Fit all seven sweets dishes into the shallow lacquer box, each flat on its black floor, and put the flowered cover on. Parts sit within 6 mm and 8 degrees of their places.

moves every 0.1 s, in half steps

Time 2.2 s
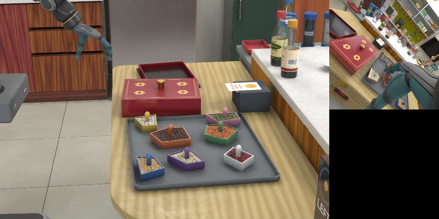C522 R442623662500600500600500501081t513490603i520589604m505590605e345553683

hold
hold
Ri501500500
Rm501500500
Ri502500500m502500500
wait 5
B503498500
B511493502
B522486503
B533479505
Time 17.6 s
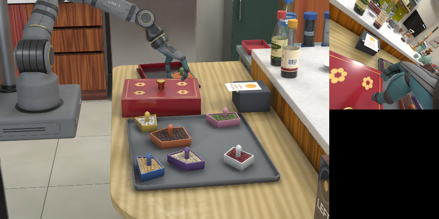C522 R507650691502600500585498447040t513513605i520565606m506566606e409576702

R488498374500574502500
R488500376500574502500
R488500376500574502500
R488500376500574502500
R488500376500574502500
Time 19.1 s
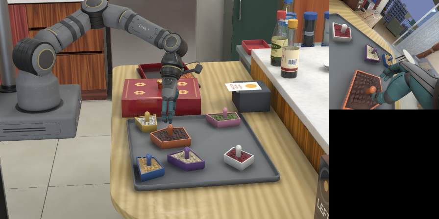C522 R501660629500600500471500404040t513513605i520565606m506566606e442596696

hold
hold
hold
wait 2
R500508502t500504500i500496500m500497500
R500520502t500507500i500494500m500494500
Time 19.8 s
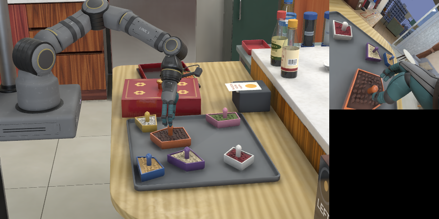C522 R501663629500600500471500404037t513514605i520564606m505565606e442596697

R500530504i500494500
R500536502t500506500i500493500m500494500
R500532500t500505500i500493500m500494500
R500526498t500505500i500493500m500494500
R500516498t500505500i500493500m500494500
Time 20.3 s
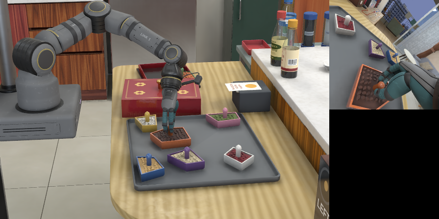C522 R501669629500600500472500404021t513522605i520554606m505556606e443599697

Rt500505500i500493500m500494500
Rt500506500i500493500m500494500
Rt500506499i500493499m500494499
Rt500501499i500493499m500494499
Rt500503499i499497499m500499499
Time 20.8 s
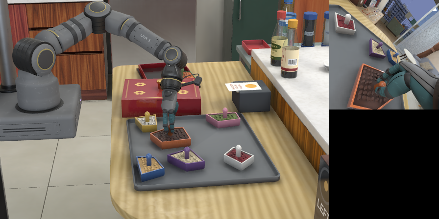C522 R501670629500600500471500404008t513527605i521546606m506548606e444600697

Rt500508498i499496498m500498499
Rt501513496i498496498m500497498
Rt501513496i498495498
Rm499496498
Ri499494498m499495498
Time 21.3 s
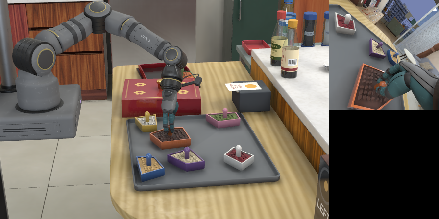C522 R501670629500600500472500404007t512528604i520546606m505549605e444600697

Rt502510497
hold
hold
R500488500
R500472500
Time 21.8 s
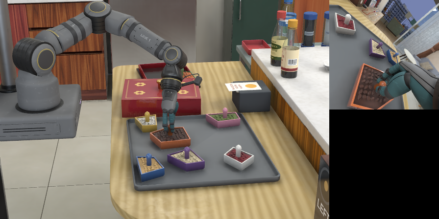C522 R501669629500600500472500404006t513528604i521546606m505548605e444600697

R500442500
R500414502500498500500e482468503
R499384516500490500500
R498372536500480500500
R495392570500462500500
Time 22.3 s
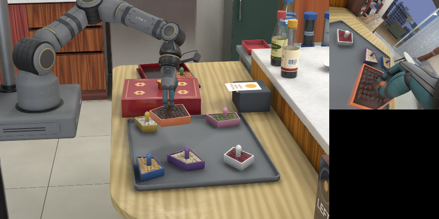C522 R501649633500600500478500402006t513528604i521546606m505548605e438592698

R492424598500446500500
R491462619500434500500
R490482625500430500500
R490496627500428500500e397476527
R490498627500428500500
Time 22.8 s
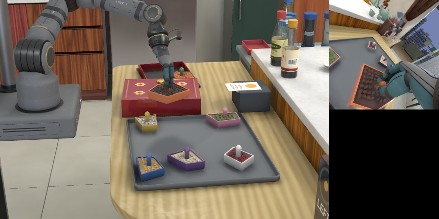C522 R499643657500600500525500403006t513528604i521546606m505548605e418583705

R490500629500428500500
R490498627500430500500
R490498627500430500500
R490498627500430500500
R490498627502428500500
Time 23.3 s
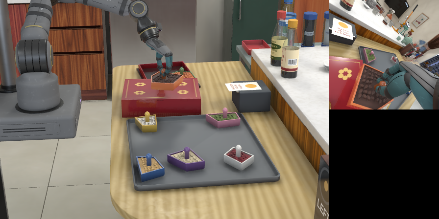C522 R497643684500600499569499428006t513528604i521546606m505548605e401578705

R490498627502428502500
R492498627502428502500
R492498627500430500500
R492498627502430500500t501510497i498493498
R490498627502428500500
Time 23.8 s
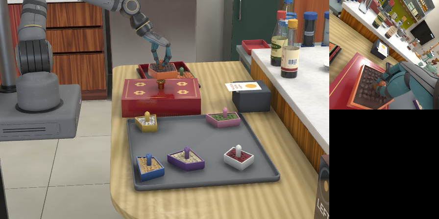C522 R495643711500600499596500471006t513528604i521545606m505548605e396572700

R490496627502428500500
R492496625502428500500
R492496627502428500500
R492496627502430500500
R492496627502430500500
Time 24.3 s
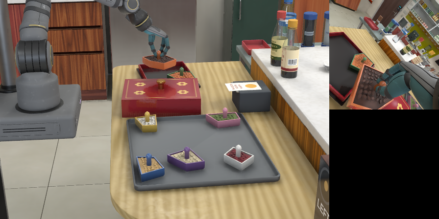C522 R492643738500600499598500522006t513528604i521545606m505548605e401568695

R492496625502430500500
R492498625502428500500
R494496624502428500500e567522511
R494496626502428500500
R492498627502428500500
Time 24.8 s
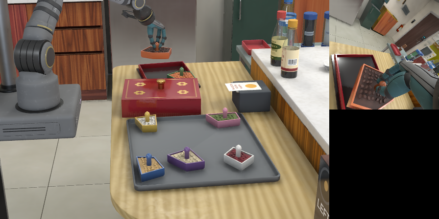C522 R490643764500600499574500567006t513528604i521545606m505548605e414571696

R492502627502428502500
R492512623502430502500
R495540610502438502500
R496570590502448502500
R499588558502464502500
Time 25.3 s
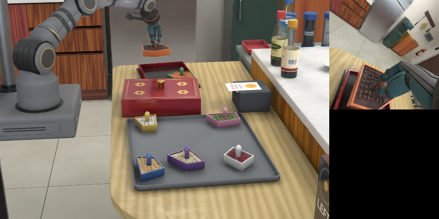C522 R488650788500600499537501593006t513528604i521545606m505548605e429589703

R499588530
R500570510
R500548500
R500524498
R500510498500500500500
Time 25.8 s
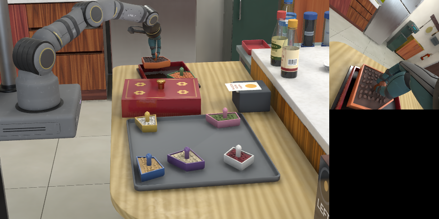C522 R488662790500600500532500595006t513528604i521545606m505548605e434599705

hold
R500498498
Ri497493497
hold
hold
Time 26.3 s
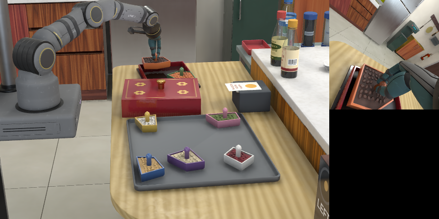C522 R488662791500600500532500595006t513528604i520545606m505548605e434600705

R500498498502498500500
R496498496504496500500
R494500496506492500500
R492500496508492500500
R494502498
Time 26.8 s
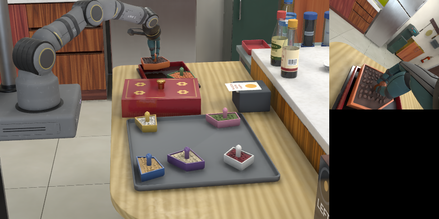C522 R487663790500600503528497596006t513528604i520545606m505548605e434598704

R496504498504496500500
R498508498
R500510498
R500512498
R500510498
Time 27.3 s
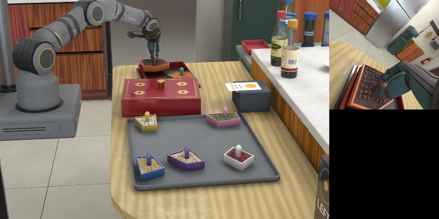C522 R487665790500600504527496596006t513528604i520545606m505548605e435598704

R500510498
R498512498
R498514500
R498514500t501511497i499495498
hold
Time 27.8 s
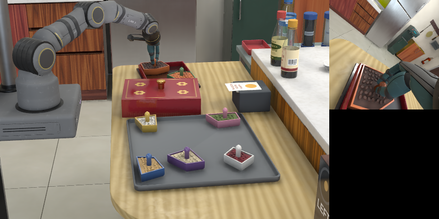C522 R487668790500600504527496596006t512527605i520544605m505547605e435599704

R500502498
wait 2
Rt501506499i499497499m500498499
Rt500499500i500499500m500499500
Ri500501500m500501500
R500496500t500498500i500502500m500502500
Rt500498500i500503500m500503500
R502494498t500498500i500503500m500503500
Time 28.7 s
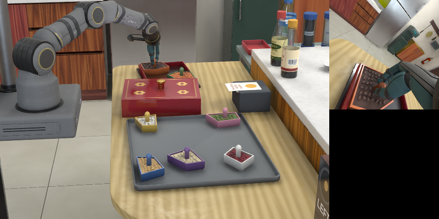C522 R487668790500600504527496596011t512524605i520546606m505550605e435599704

R500484498t501492500i500512500m500508500
R500470498t501488500i500515500m500513500
R500440498i500516500m500513500
R502416490500504500500t500494500
R508410454500516500500e471418475
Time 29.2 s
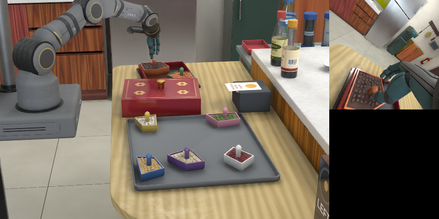C522 R487658790500600504528496596040t513513605i520565606m505565605e434595703

R512422409500530502500e458386456
R516450369500544502500
R519474345498552502500
R519494337498554502500
R518500333498556502500
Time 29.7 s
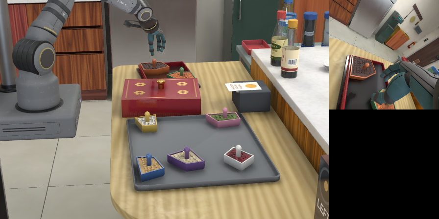C522 R490650763501600504557496582041t513512605i520565606m505565605e425573692

R520502333498556504500
R520500333498556504500
R520500333498556504500
R521500335498556502500
R521502335496558502500
